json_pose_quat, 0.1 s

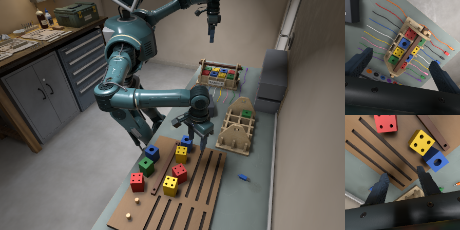R 369 -556 1002, 0 0 -100, -62 78 0, 55. L 468 110 1163, 0 0 -100, 0 100 0, 110. Base. Camera 322 -1100 1599, -6 76 -65, 100 5 -3
{"right": {"position": [0.369, -0.556, 1.002], "rotation": [0.002, -0.331, 0.944, 0.001], "gripper": 0.055}, "left": {"position": [0.468, 0.110, 1.163], "rotation": [0.000, 0.001, -1.000, 0.000], "gripper": 0.110}, "base": [0.000, 0.000, 0.000]}

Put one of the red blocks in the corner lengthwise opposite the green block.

{"right": {"position": [0.335, -0.593, 0.992], "rotation": [0.002, -0.293, 0.956, 0.000]}}
